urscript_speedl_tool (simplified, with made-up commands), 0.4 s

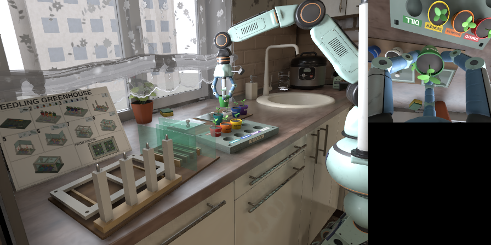R 174 226 1165, -1 100 0, -93 -1 -38, 45, tips 0 -31 146, 26 15 146, -26 15 146. Base. Camera 397, -2 28 96, 100 7 0

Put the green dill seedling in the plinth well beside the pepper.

speedl(in_tool([0.108, -0.154, 0.050, -0.02, 0.00, 0.07]), a=5)
rq_move(202)
set_thumb([0.000, 0.000, 0.000])
set_index([0.002, 0.000, 0.003])
set_middle([-0.003, 0.002, 0.000])
set_base([0.000, 0.000, 0.000])
